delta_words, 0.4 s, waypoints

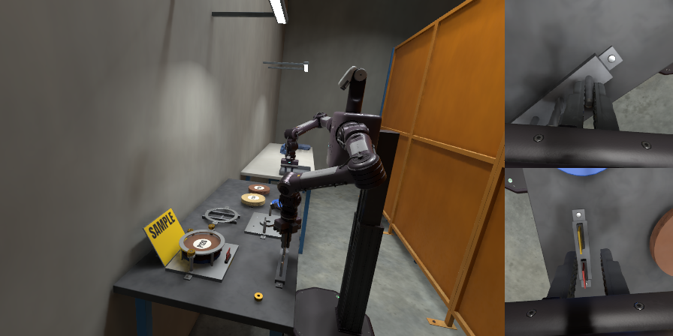R 269 468 1600, 0 100 0, -98 0 20, 25. L 178 570 939, 1 100 0, 83 0 55, 9. Base. Camera 624, 2 25 97, 100 -7 0

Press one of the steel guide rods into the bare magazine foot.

R right 0 L down 1 away 1 tipaway 0 close 8 B500500500
